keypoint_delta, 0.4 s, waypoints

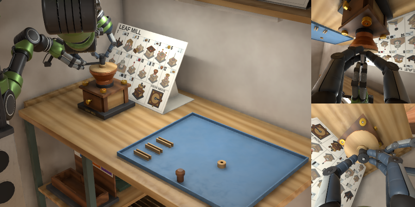R -229 646 1786, -4 100 -1, -98 -4 -20, 22, tips 0 -21 144, 12 17 145, -12 20 146. L -308 681 1779, 82 57 2, -2 0 100, 4, tips 0 13 145, 12 -7 146, -12 -9 145. Base. Camera 880, -1 44 90, 100 3 0

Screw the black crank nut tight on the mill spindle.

R497498502481500531535501459t500496501i500499501m500501500 L501500500500501495500501504t500493497i500504498m500505499 B500500500
